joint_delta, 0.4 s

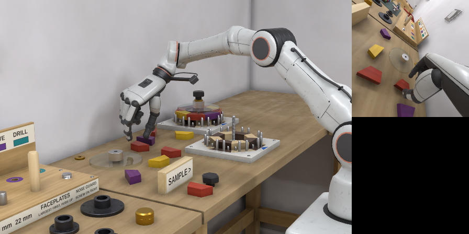R joints 19 48 55 18 90 -132, 783 -82 54, 17 4 -98, 29 95 9, 26, tips 21 33 177, 22 101 178, 9 61 105, -14 57 94, -30 55 85. Torso joints 398. Base. Camera -227 1308 503, 52 -83 -22, -85 -53 -1

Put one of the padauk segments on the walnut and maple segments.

R501504524518468493491t500507500i500493500m500500500r500500499l500500500 B500500500
